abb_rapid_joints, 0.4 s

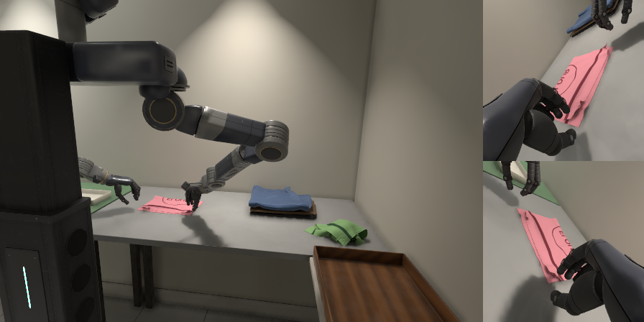R joints 73 72 -133 104 -18 -4 76, 421 -158 840, 22 22 -95, 68 66 31, 26, tips 15 26 125, 21 67 125, 4 67 125, -13 68 122, -28 70 109. L joints 65 71 -130 101 -2 -5 63, 440 127 839, 21 -22 -95, -64 70 -31, 25, tips 15 -27 124, 21 -67 125, 4 -67 125, -13 -68 122, -28 -69 109. Torso joints 621. Base. Camera -605 -515 1259, 97 14 -21, 15 -99 2
T_ROB_R: MoveAbsJ [73.3,71.6,-133.2,103.7,-17.6,-3.6,76.4], vmax, fine, tool0;
T_ROB_R: g_MoveTo 25.8;
T_ROB_R: Set_thumb [14.8,26.4,124.7];
T_ROB_R: Set_index [21.0,67.1,125.3];
T_ROB_R: Set_middle [3.8,67.4,125.2];
T_ROB_R: Set_ring [-12.8,68.0,121.5];
T_ROB_R: Set_little [-27.9,69.7,109.2];
T_ROB_L: MoveAbsJ [64.9,70.8,-130.4,100.6,-2.2,-4.8,63.3], vmax, fine, tool0;
T_ROB_L: g_MoveTo 25.2;
T_ROB_L: Set_thumb [14.9,-26.8,123.9];
T_ROB_L: Set_index [21.1,-66.9,125.2];
T_ROB_L: Set_middle [3.9,-67.1,125.2];
T_ROB_L: Set_ring [-12.7,-67.7,122.0];
T_ROB_L: Set_little [-28.0,-69.4,109.4];
Set_torso [620.8];
Set_base [0.0,0.0,0.0];

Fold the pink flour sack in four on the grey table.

T_ROB_R: MoveAbsJ [73.6,71.6,-133.4,104.2,-17.8,-3.8,76.3], vmax, fine, tool0;
T_ROB_R: g_MoveTo 26.1;
T_ROB_R: Set_thumb [15.0,26.9,124.7];
T_ROB_R: Set_index [20.9,67.1,125.3];
T_ROB_R: Set_middle [3.8,67.1,125.1];
T_ROB_R: Set_ring [-12.8,67.6,121.5];
T_ROB_R: Set_little [-27.9,69.6,109.2];
T_ROB_L: MoveAbsJ [65.4,70.7,-130.5,101.0,-2.4,-4.8,63.1], vmax, fine, tool0;
T_ROB_L: g_MoveTo 25.5;
T_ROB_L: Set_thumb [15.0,-26.6,123.9];
T_ROB_L: Set_index [21.0,-67.0,125.2];
T_ROB_L: Set_middle [3.9,-66.5,125.2];
T_ROB_L: Set_ring [-12.6,-67.0,121.9];
Set_base [41.6,-12.5,-0.1];
